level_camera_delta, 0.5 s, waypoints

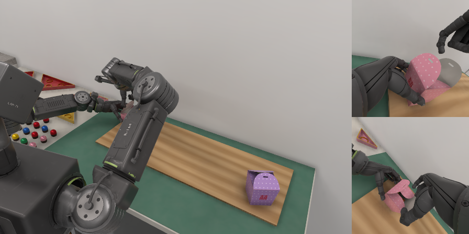R -163 584 953, 3 100 -7, 35 5 94, 37, tips 13 5 95, 12 74 96, 5 37 62, -9 33 56, -18 33 50. L -179 672 998, 78 42 -46, -50 0 -86, 77, tips 12 7 104, 18 -83 105, 3 -82 105, -10 -78 102, -24 -78 90. Base. Camera 734, 3 56 83, 100 -5 0

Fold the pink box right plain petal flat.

R487516507493500503499t500500500i500500500m500500500r500500500l500500500 L500500500500500500485t500496501i500502501m500501500r500500500l500500500 B500500500
